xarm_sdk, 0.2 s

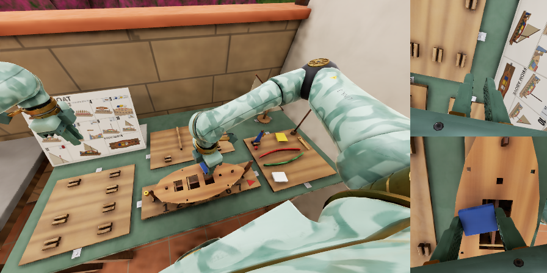R 364 -141 112, 1 -1 -100, -99 -10 -1, 45. L 602 253 200, 0 0 -100, 99 -16 0, 16. Base. Head -24 49. Camera 135 -32 568, 60 -27 -75, -41 -91 0
right.set_servo_cartesian([364.2, -141.5, 112.1, -179.7, -0.7, -84.1])
right.set_gripper_position(347)
left.set_servo_cartesian([601.5, 253.1, 200.0, -179.9, -0.2, 80.6])
left.set_gripper_position(123)
base.move(0.0, 0.0, 0.0)
head.move(-24.1, 48.7)

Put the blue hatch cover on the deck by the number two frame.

right.set_servo_cartesian([359.9, -89.7, 111.1, -179.5, -0.3, -90.3])
right.set_gripper_position(270)
left.set_servo_cartesian([601.2, 252.9, 200.2, -179.9, -0.2, 80.6])
base.move(0.0, 0.1, 0.0)
